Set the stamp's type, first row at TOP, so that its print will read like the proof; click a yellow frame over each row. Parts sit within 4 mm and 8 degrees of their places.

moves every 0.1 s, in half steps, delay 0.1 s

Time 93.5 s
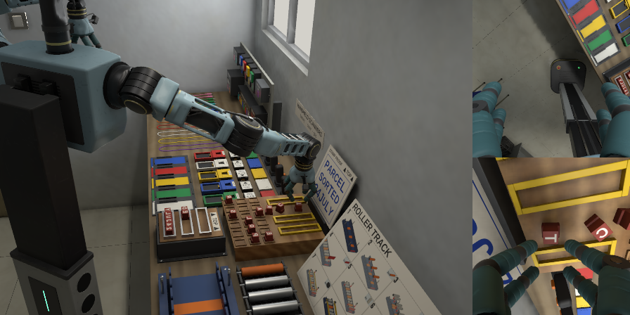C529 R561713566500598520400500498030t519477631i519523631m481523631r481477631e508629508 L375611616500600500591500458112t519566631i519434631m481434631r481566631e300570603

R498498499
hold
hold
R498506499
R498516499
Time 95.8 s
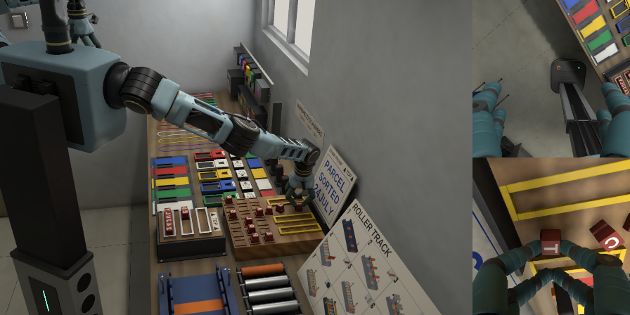C529 R561719566500598520400500498014t519485630i519515630m481506627r481496627e506631513 L375611616500600500591500458112t519566631i519434631m481434631r481566631e300570603

R493446497t500515494i500475488m500486493r500514493
R487432496t500514495i500476489m500487494r500512494
R463436489502490501500t500513496i500478490m500489495r500511495
R430454479502478501500t500512496i500480491m500490496r500509496
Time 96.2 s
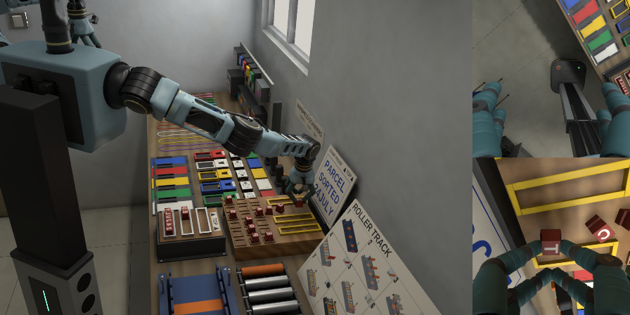C529 R561713566500598520400501498014t519485630i519515631m481506627r481496627e508628508 L375611616500600500591500458112t519566631i519434631m481434631r481566631e300570603

R398472473502452501500t500511496i500481492m500492496r500508496
R377486469499424502500t500510496i500484493m500494497r500505497
R370494466499398502500t500508497i500487495m500497498r500503498
R373498465499384502500t500506498i500488496m500498499r500501499
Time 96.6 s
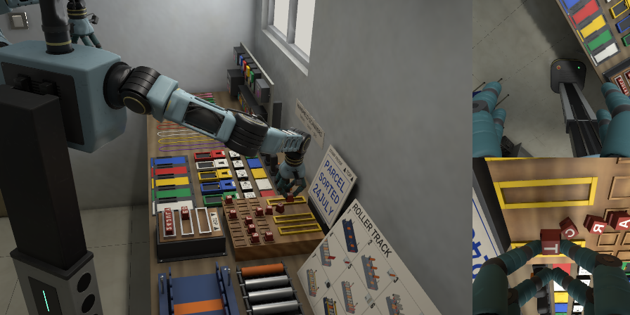C529 R549707563497598520402501480014t519484630i519515631m481507628r481495628e511621494 L375611616500600500591500458112t519566631i519434631m481434631r481566631e300570603

R379500461499380502500i500489496m500499500r500501500
R383500461501378503500
R387498459501376503500m500498499r500502499
R389498458500376504500
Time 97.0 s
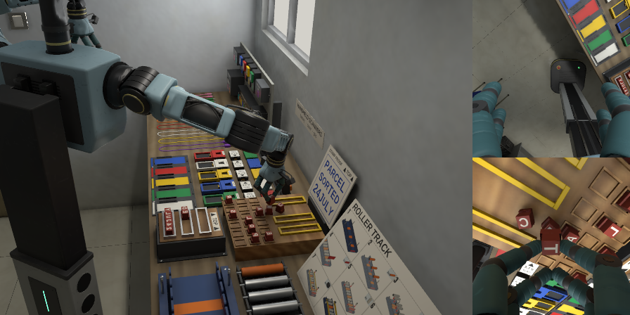C529 R531707557487598514431501428015t519484630i519515631m481508628r481494628e511616488 L375611616500600500591500458112t519566631i519434631m481434631r481566631e300570603

R392498457499376502500m500498499r500502499
R394498458499376502500
R396500458499376502500
R400498458499378502500
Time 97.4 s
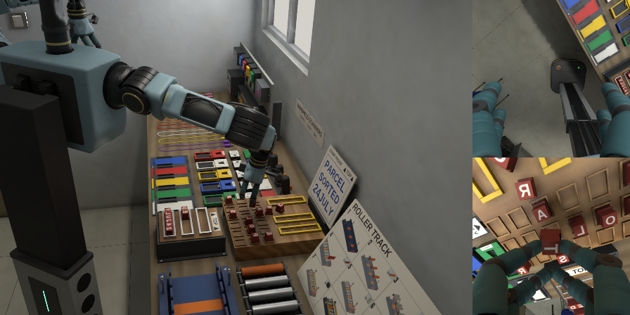C529 R514707551480598503488500401015t519484630i519515631m481508628r481494628e511613486 L375611616500600500591500458112t519566631i519434631m481434631r481566631e300570603

R403500457499378502500
R407498457499378502500
R408498460499378502500
R410498461499378502500
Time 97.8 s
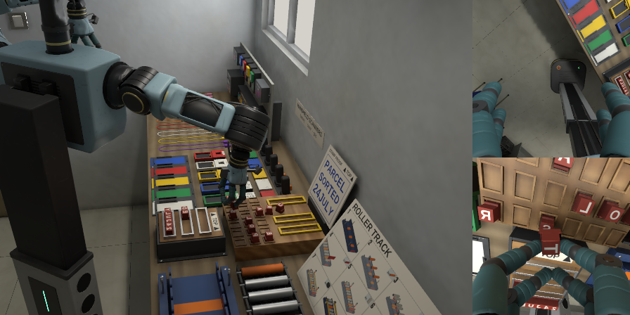C529 R499707545483598490550500414015t519484630i519515631m481508628r481494628e511613485 L375611616500600500591500458112t519566631i519434631m481434631r481566631e300570603

R413498464499380502500
R412500466499380502500
R408498469500384500500
R400498467500388500500
